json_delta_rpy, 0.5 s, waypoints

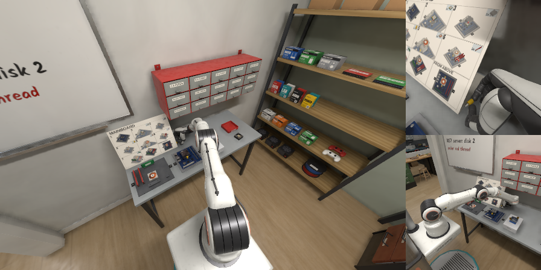R 826 -118 -9, -8 41 -91, 97 26 3, 2, tips 25 48 154, 26 81 157, 9 61 104, -14 57 93, -30 56 84. Base. Camera 13 112 881, 61 -37 -70, -52 -85 0

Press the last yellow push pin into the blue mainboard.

{"arm": {"position": {"x": -0.3, "y": -0.7, "z": -0.1}, "grip": 0.00, "thumb": {"thumb_x": 0.0, "thumb_y": 3.5, "thumb_z": -0.9}, "index": {"index_x": 0.1, "index_y": -3.4, "index_z": -1.0}, "middle": {"middle_x": 0.1, "middle_y": 0.1, "middle_z": -6.6}, "ring": {"ring_x": 0.1, "ring_y": 0.8, "ring_z": -7.1}, "little": {"little_x": 0.8, "little_y": 1.0, "little_z": -5.2}}, "base": {"forward": 0.0, "left": -0.1, "turn_left": 0.0}}
